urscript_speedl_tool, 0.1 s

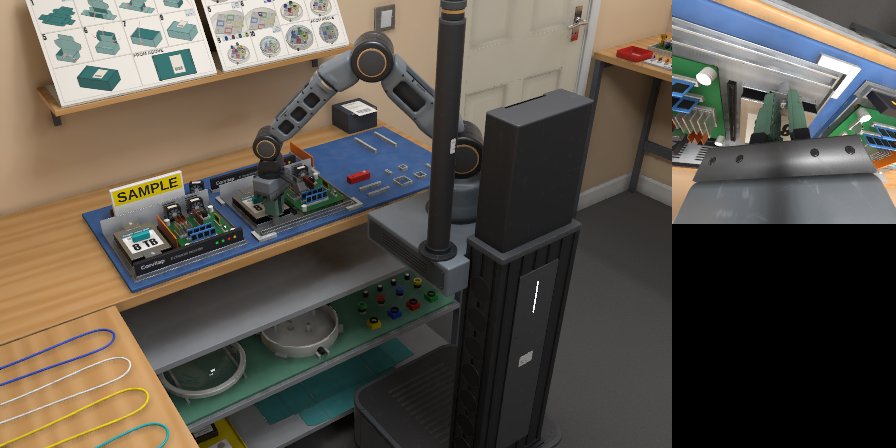R -184 887 1538, 1 100 0, -49 0 -87, 13. Base. Camera 1810, -1 52 85, 100 2 0

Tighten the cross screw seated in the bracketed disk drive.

speedl(in_tool([0.000, -0.004, 0.001, 0.01, -0.01, -0.21]), a=5)
rq_move(236)
set_base([0.000, 0.000, 0.00])
